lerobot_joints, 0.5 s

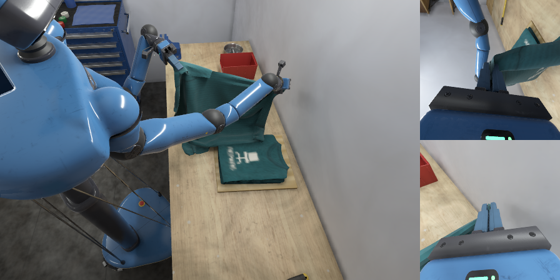R joints 3 57 44 6 -46 145, 905 -236 1199, 82 3 -57, 31 -87 39, 6. L joints 9 27 118 88 -109 42, 482 66 1335, -1 -96 -29, 20 29 -94, 8. Torso joints 804. Base. Camera -10 -640 1991, 41 41 -81, 74 -68 3
{"right_j1.pos": 2.5, "right_j2.pos": 57.0, "right_j3.pos": 44.3, "right_j4.pos": 5.5, "right_j5.pos": -46.4, "right_j6.pos": 145.2, "right_grip.pos": 7, "left_j1.pos": 9.0, "left_j2.pos": 26.9, "left_j3.pos": 118.2, "left_j4.pos": 87.8, "left_j5.pos": -109.5, "left_j6.pos": 42.1, "left_grip.pos": 9, "t1.pos": 804.4, "forward.pos": 0.0, "left.pos": 0.0, "turn_left.pos": 0.0}

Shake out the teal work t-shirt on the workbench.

{"right_j1.pos": 3.0, "right_j2.pos": 55.9, "right_j3.pos": 46.4, "right_j4.pos": 5.9, "right_j5.pos": -47.4, "right_j6.pos": 144.6, "right_grip.pos": 6, "left_j1.pos": 8.4, "left_j2.pos": 26.4, "left_j3.pos": 119.4, "left_j4.pos": 87.5, "left_j5.pos": -109.1, "left_j6.pos": 42.7, "left_grip.pos": 7, "t1.pos": 804.4, "forward.pos": 3.3, "left.pos": 4.4, "turn_left.pos": 0.0}
